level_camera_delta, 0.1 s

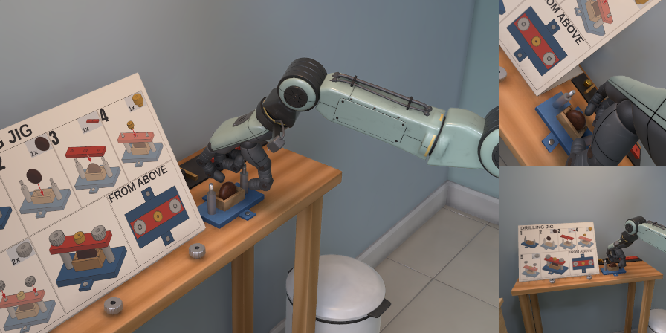R -22 755 1212, 5 99 12, -92 0 39, 29, tips 22 23 129, 22 89 131, 8 53 89, -14 48 79. Base. Camera 801, 0 51 86, 100 0 0

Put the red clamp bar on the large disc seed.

R500489500495499502499t500499500i500500500m500500500r500501500 B500500500
